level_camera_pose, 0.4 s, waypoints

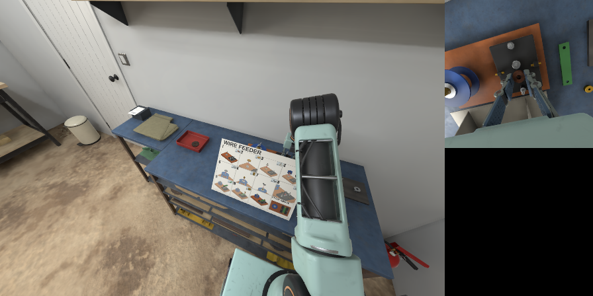R 372 663 557, 4 100 8, 91 0 -41, 29. Base. Camera 1543, 0 71 70, 100 0 0
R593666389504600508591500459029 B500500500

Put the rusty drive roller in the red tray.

R591651390503600508592500461001
